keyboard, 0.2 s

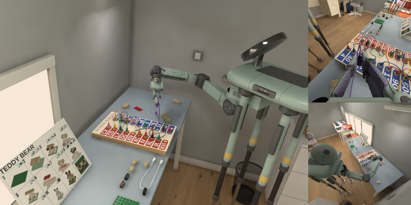R 83 790 1506, 10 59 -80, -98 -9 -18, 11. Base. Camera 1749, 3 47 88, 100 -7 0

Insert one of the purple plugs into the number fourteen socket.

> d2 f5 s37 k5 e2 l2 x11
